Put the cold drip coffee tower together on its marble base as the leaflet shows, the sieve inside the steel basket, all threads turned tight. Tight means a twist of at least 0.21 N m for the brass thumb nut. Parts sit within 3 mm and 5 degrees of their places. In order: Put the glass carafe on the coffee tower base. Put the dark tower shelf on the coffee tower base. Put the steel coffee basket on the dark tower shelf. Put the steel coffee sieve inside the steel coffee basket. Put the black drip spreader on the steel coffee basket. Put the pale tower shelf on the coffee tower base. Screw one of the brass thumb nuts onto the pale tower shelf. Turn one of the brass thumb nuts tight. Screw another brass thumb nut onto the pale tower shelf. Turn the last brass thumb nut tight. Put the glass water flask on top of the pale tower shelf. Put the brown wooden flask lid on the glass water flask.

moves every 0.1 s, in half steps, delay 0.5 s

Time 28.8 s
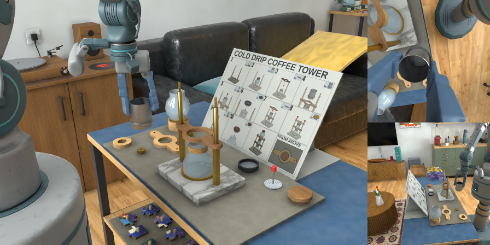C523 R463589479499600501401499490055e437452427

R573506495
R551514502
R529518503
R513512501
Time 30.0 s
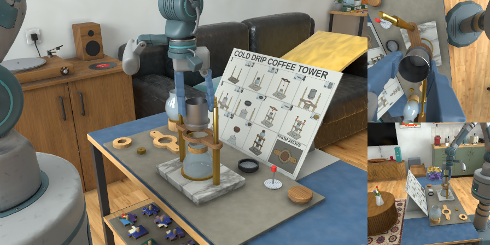C523 R497587469500600500401500490055e451454422

R499506497
R499508497
R499512497
R498514499
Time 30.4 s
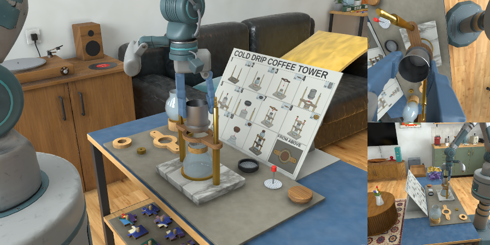C523 R498589469499600500401498490055e453455422

R498516499
R499514497
R499508497
R501502498
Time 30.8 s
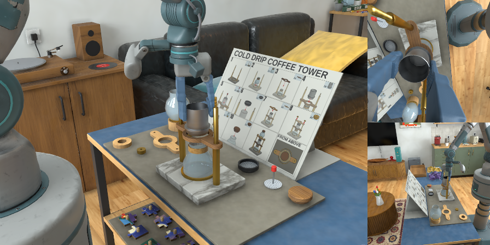C523 R498591469498600500401498490055e454456424

hold
hold
hold
hold
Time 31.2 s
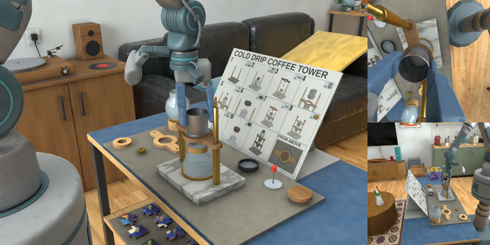C523 R498594469498600500401498490055e456457425

R498500499500500500510
R498500499500500500509
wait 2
R499496497
R497486497
R495472496
R494452498
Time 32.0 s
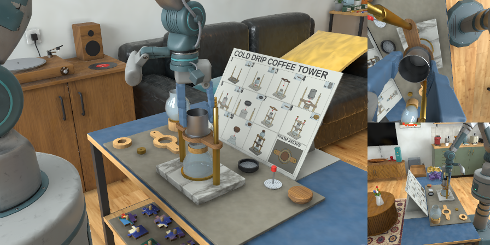C523 R498594469498600500401498490061e456457425

R503436499500496500500
R530432501500480500500
R558440500500462500463
R587464499500440500500
